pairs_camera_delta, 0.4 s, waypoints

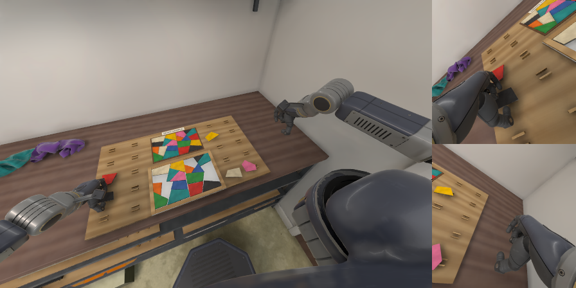R 260 -69 594, -1 65 76, -14 -75 65, 32, tips 15 14 109, 16 79 109, 6 44 74, -10 40 66, -22 39 60. L -429 209 561, 2 64 76, 34 71 -61, 28, tips 16 -17 106, 16 -77 107, 6 -43 74, -10 -40 66, -22 -39 60. Base. Camera 1418, 0 -65 -76

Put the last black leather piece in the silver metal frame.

R: position x=+0 y=+0 z=+0 grip=+1 thumb thumb_x=+0 thumb_y=+0 thumb_z=+0 index index_x=+0 index_y=+0 index_z=+0 middle middle_x=+0 middle_y=+0 middle_z=+0 ring ring_x=+0 ring_y=+0 ring_z=+0 little little_x=+0 little_y=+0 little_z=+0 | L: position x=+0 y=+3 z=+3 rotation rx=+0.0 ry=+0.0 rz=+0.0 grip=-2 thumb thumb_x=+0 thumb_y=-2 thumb_z=+0 index index_x=+0 index_y=+2 index_z=+0 middle middle_x=+0 middle_y=+0 middle_z=+0 ring ring_x=+0 ring_y=+0 ring_z=+0 little little_x=+0 little_y=+0 little_z=+0 | base forward=+0 left=+0 turn_left=+0.0
